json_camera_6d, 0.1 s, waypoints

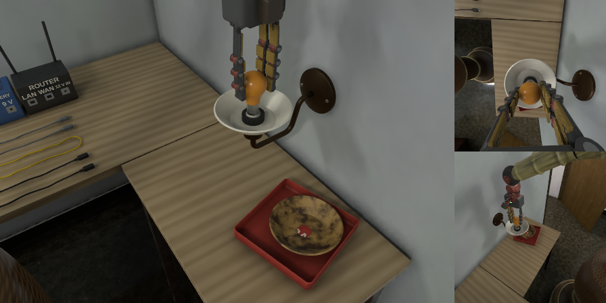R 47 -123 652, 4 73 68, 79 -44 43, 46. Camera 662, -5 -73 -68
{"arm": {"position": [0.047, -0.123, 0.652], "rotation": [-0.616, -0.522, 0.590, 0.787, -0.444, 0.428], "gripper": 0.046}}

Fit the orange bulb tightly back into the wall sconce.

{"arm": {"position": [0.047, -0.116, 0.659], "rotation": [-0.616, -0.522, 0.590, 0.787, -0.444, 0.429], "gripper": 0.040}}
